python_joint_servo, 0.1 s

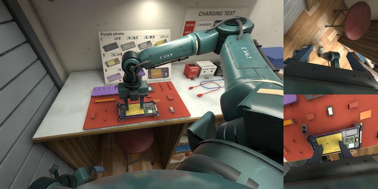R joints 111 55 -118 119 -84 76 -92, 394 -230 911, -1 0 -100, -47 -88 1, 52. L joints 6 24 -42 113 -147 80 -130, 325 54 689, 10 -38 -92, 4 -92 38, 110. Torso joints 356. Base. Head -37 42. Camera 97 -50 1291, 60 -45 -67, -60 -80 0
right.servo_j([1.943, 0.958, -2.055, 2.073, -1.462, 1.324, -1.603])
right.gripper.move(0.052)
left.servo_j([0.100, 0.423, -0.724, 1.974, -2.566, 1.393, -2.268])
left.gripper.move(0.110)
torso.move(0.356)
base.move(0.000, 0.000, 0.000)
head.move(-0.639, 0.728)

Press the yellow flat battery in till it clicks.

right.servo_j([1.931, 0.956, -2.060, 2.072, -1.475, 1.313, -1.600])
head.move(-0.638, 0.728)
